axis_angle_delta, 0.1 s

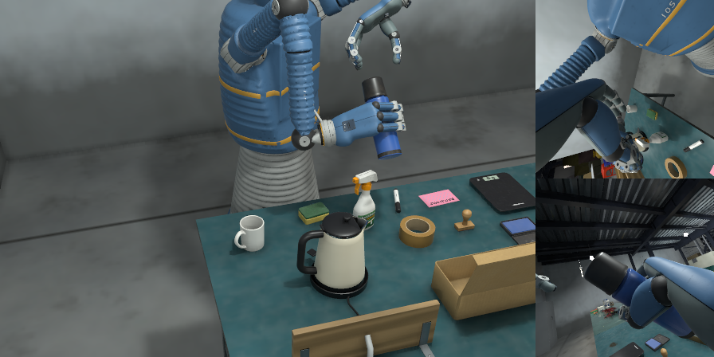R 658 -337 368, 46 85 -27, 75 -20 63, 3, tips 27 59 195, 37 98 197, 8 79 194, -21 89 192. L 525 -176 480, 41 -53 -75, 87 48 13, 105, tips 27 -10 198, 37 -140 200, 7 -140 200, -22 -141 194. Camera 1196 -2027 1288, -43 71 -56, 86 51 -2

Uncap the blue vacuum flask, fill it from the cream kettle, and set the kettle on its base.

right position: -0.1 6.7 -1.6; rotation: -0.56 0.07 0.83 2.4; gripper: 0.0; thumb: 0.2 2.0 -0.7; index: 0.0 -0.8 -0.2; middle: 0.0 0.0 0.0; ring: 0.0 -0.3 -0.1
left position: -0.1 0.4 0.7; rotation: 0.47 -0.70 -0.55 15.6; thumb: -0.1 0.1 0.0; index: 0.0 0.0 0.0; middle: 0.0 -0.1 0.0; ring: 0.0 0.0 0.0
